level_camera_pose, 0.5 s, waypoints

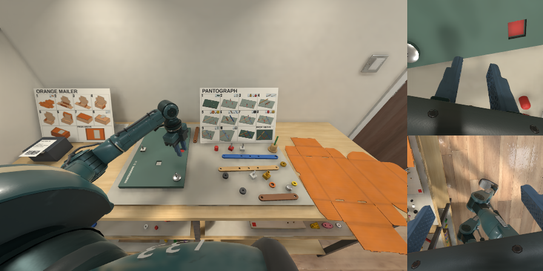R 482 315 -58, 0 100 0, 17 0 -99, 110. L -99 443 441, 15 99 -3, 41 -4 91, 32. Base. Camera 530, 0 63 78, 100 0 0
R620579236500600500517500401110 L475611360515599497541496591032 B500500500

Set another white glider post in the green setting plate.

L522613347516599500570489571032
